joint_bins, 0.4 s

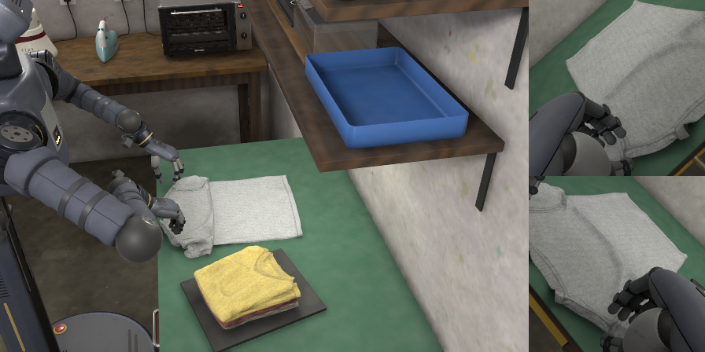R joints 64 38 -112 131 10 -71 96, 357 -52 854, -2 10 -100, 95 32 1, 23, tips 15 28 124, 21 66 125, 4 66 125, -13 66 122, -28 68 109. L joints 4 58 -40 131 22 -57 48, 382 192 854, -2 -10 -99, -96 27 -1, 23, tips 15 -28 124, 21 -66 126, 4 -66 125, -13 -66 121, -28 -68 109. Torso joints 748. Base. Camera 387 -1309 1856, 17 81 -56, 98 -22 -2

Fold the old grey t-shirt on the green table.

137 132 129 135 131 128 129 61 128 128 128 128 128 128 128 128 128 128 128 128 128 128 128 131 133 133 135 132 125 130 62 128 128 128 128 128 128 128 128 128 128 128 128 128 128 128 128 128 128 128
